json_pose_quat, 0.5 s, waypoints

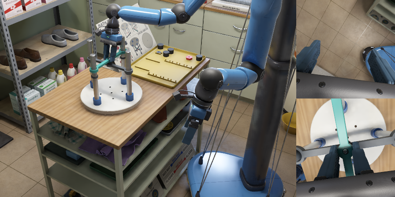R 662 -150 228, 16 21 -97, 80 -60 0, 28. L 379 450 230, 30 4 -95, -24 -96 -12, 94. Base. Camera 595 1431 1047, -6 -83 -56, -100 8 -1
{"right": {"position": [0.662, -0.150, 0.228], "rotation": [0.058, -0.886, -0.445, -0.117], "gripper": 0.028}, "left": {"position": [0.379, 0.450, 0.230], "rotation": [0.041, -0.979, 0.131, -0.149], "gripper": 0.094}, "base": [0.000, 0.000, 0.000]}

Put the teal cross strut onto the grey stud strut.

{"right": {"position": [0.663, -0.150, 0.213], "rotation": [0.057, -0.886, -0.444, -0.117], "gripper": 0.000}, "left": {"position": [0.379, 0.450, 0.231]}}
